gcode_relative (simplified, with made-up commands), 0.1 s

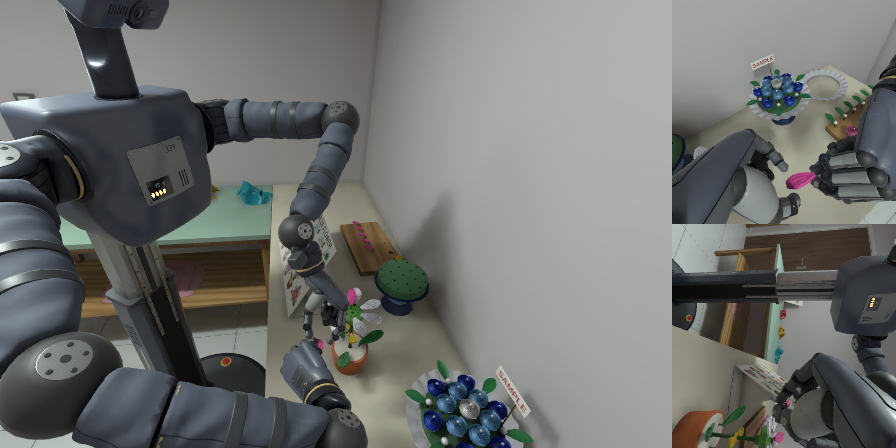R 511 -83 252, -1 79 -62, -98 11 16, 0, tips 15 41 123, 16 57 124, 7 44 68, -10 41 60, -21 40 55. L 501 -37 271, -6 -46 -89, -93 -30 22, 17, tips 15 -25 124, 15 -70 126, 7 -44 75, -10 -40 66, -21 -39 60. Base. Camera 664 -408 802, -30 79 -53, 92 38 5

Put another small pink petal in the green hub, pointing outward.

T2 G91 G1 X0.3 Y-1.9 Z-2.8 A0.6 B-0.1 C0.3 S17.1
